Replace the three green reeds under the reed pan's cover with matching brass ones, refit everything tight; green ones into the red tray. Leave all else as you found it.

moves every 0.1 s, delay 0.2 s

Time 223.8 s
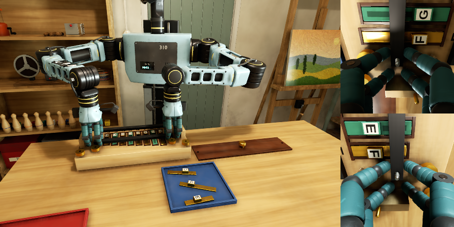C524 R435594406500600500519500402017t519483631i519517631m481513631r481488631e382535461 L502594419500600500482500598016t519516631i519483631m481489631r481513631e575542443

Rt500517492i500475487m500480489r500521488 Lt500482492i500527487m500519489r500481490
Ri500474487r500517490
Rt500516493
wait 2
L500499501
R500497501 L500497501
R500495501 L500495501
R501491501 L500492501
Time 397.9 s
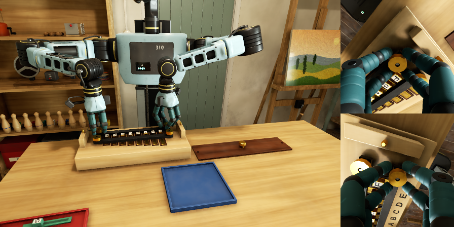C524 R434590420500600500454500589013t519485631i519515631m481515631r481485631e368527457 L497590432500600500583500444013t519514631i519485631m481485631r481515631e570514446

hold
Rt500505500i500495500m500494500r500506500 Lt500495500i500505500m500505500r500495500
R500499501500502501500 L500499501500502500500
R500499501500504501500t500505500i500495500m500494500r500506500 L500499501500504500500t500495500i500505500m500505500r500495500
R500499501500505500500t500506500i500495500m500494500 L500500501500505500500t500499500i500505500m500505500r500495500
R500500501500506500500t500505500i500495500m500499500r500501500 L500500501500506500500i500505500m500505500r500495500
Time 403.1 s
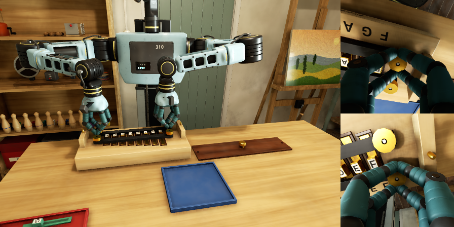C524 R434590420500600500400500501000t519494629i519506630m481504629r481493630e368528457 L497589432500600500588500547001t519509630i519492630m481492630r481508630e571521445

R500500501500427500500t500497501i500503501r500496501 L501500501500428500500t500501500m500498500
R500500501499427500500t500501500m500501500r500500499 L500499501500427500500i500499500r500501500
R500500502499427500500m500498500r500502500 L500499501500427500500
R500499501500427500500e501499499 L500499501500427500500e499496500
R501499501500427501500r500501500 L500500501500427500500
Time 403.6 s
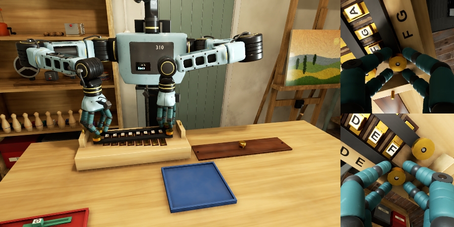C524 R434589420500600500445500417015t518484632i519516632m481517632r481484631e368528457 L497589432500600500509500600013t519515631i519485631m481486631r481516631e571519445

R501499501500427501500 L501500501500427500500
R501500501500427500500 L501500501500427500500
R500500501500427500500e500499500 L501500501500427500500e498497500
R500499501500427500500 L500499501500427500500
R500499501500427500500 L500499501500427499500
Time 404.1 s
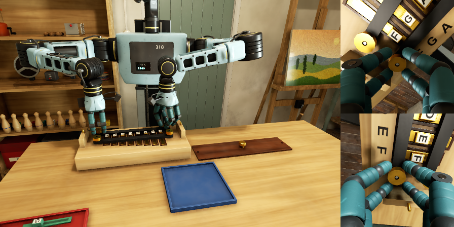C524 R434589420500600500543500410014t518485631i519515632m481515632r481486631e368528457 L497589432500600500419500559013t519515631i519485631m481486631r481515631e571518446

R501499501500427500500 L500499501500427499500
R501500501500427501500e501498499 L501499501500427500500e497496500
R501499501500427501500 L501500501500427500500
R500499501500427501500 L501500501500427500500
R500499501500427500500 L501500501500427500500
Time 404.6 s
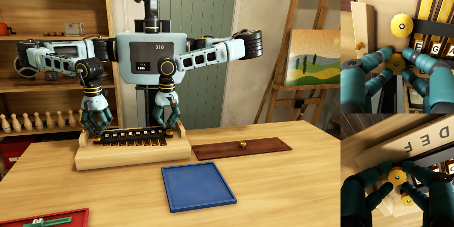C524 R434589420500600500600500491014t518485631i519515632m481515632r481486631e368528457 L497589432500600500408500460013t519515631i519485631m481486631r481515631e570517445

R500500501500427500500e500499500 L500499501500427500500e498495500
R500500501500427500500 L500499501500427500500
R501499501500427500500 L500499501500426500500
R501500501500427500500 L500501501500427500500
R501501501500430500500e501499499 L501502501501431500500e497495500
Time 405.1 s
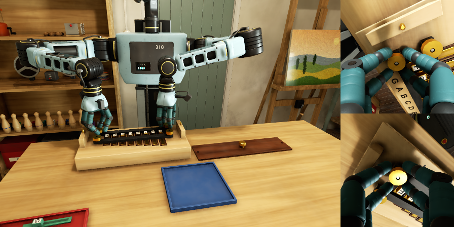C524 R434589420500600500558500581014t518485631i519515632m481515632r481486631e368527457 L497589432500600500487500401013t519515631i519485631m481486631r481515631e570515446

R500501501499450500500 L501501501501450500500
R500500501499472500500 L501500501500472500500
hold
hold
L500500501
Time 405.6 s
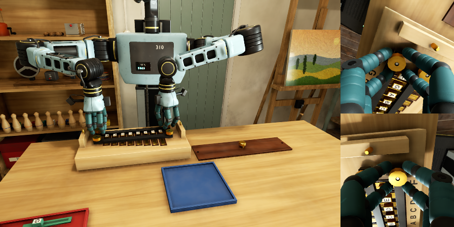C524 R434590420500600500488500599014t518485631i519515632m481515632r481486631e368527457 L497589432500600500558500419013t519515631i519485631m481486631r481515631e570513446

hold
R501500501500501500500t500506500i500494500m500494500r500505500 L500500501500501500500t500495500i500505500m500505500r500495500
R501500501500503500500 L500500501500503500500
R501500501500505500500t500506500i500494500m500494500r500505500 L501500501500505500500t500495500i500505500m500505500r500495500
R500499501500506500500t500506499i500494499m500498499r500505500 L501499501500506500500t500495500i500505500m500505500r500495500
R500499501500506500500i500494499r500505500 L501499501500506500500t500495500i500506500m500505500r500495500
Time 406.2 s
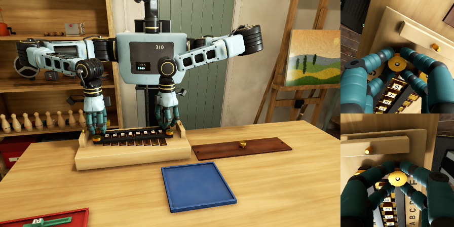C524 R434590420500600500488500599004t518490632i519511632m481511632r481489631e368527457 L497590432500600500558500418006t519511631i519488631m481489631r481511631e569513446

R500499501500506500500t500502499i500497499m500496498r500501499 L500499501500506500500t500495500i500506500m500505500r500495500
R500499501500518500500t500507496i500488494m500485494r500511494 L500500501500518500500t500495498i500507497m500506497r500494497
R500499501500540500500t500514493i500478488m500476488r500521488 L500500501500540500500t500488494i500518491m500517491r500483491
R500499501500561500500t500517490i500473483m500473484r500526484 L500500501500561500500t500485492i500522487m500522488r500478488
R500499501500573500500t500516491e502499499 L500499500500573500500t500487493i500521488m500522488r500478488
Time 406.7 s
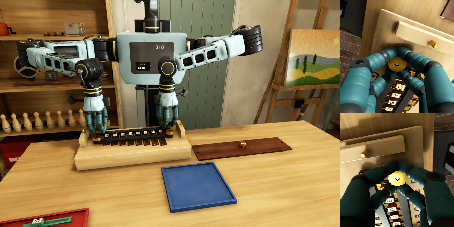C524 R434590420500600500503500600000t519495630i519507631m481506630r481494630e368527457 L497590432500600500545500411000t519505631i519493631m481494631r481507631e570514446

R500499501500577500500i500476484 L500499500500577500500t499487493i500522487m500521488r500478487
R500499501500578500500 L500499500500578501500t499486492i500525484m500523485r500475484e501503500
R500499501500579500500 L500499501499578501500t499485491i500527482m500524484r500474483
R500499501500579500500 L500499501499578501500
R500499501500579500500e501501499 L500499501499579500500
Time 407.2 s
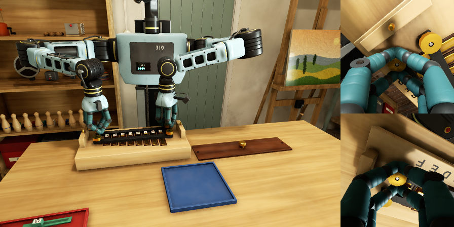C524 R434590420500600500587500550000t520498629i519504630m481503629r481497629e368527457 L497590432500600501447501415000t520501629i519494631m481498630r481504630e570516446

R500499501500579500500 L500499500500579500500t499486492
R500498501500579500500 L500499500500579500500
R500499501500578500500m500477485e500499500 L500499500500579501500e501504500
R500499500500578499500 L500499500500579501500
R500498500499578500500 L500499500500579501500
